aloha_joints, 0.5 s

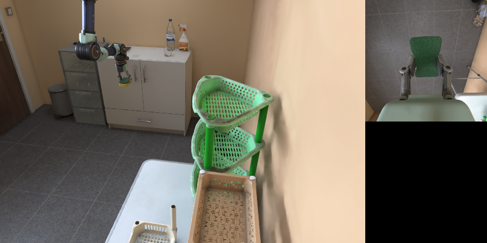R joints 8 -26 110 1 -72 -8, 219 -24 112, 19 0 -98, -1 -100 0, 47. Torso joints 553. Base. Camera -1380 -696 804, 84 14 -52, 17 -99 0
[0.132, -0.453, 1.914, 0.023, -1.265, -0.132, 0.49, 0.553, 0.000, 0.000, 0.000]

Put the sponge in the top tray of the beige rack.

[0.133, -0.453, 1.915, 0.024, -1.264, -0.133, 0.47, 0.553, -0.163, -0.020, 0.002]
